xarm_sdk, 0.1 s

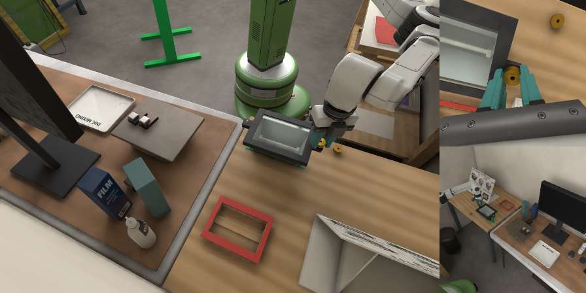R 684 -521 131, 0 0 -100, 53 85 0, 25. Base. Camera 872 -969 692, -49 31 -81, 56 83 -3
arm.set_servo_cartesian([683.6, -520.7, 131.5, 179.9, 0.1, 148.3])
arm.set_gripper_position(227)
base.move(0.0, 0.0, 0.0)

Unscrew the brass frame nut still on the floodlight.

arm.set_servo_cartesian([682.2, -519.3, 131.0, 179.9, 0.1, 177.1])
arm.set_gripper_position(1)
base.move(0.0, -0.1, 0.0)
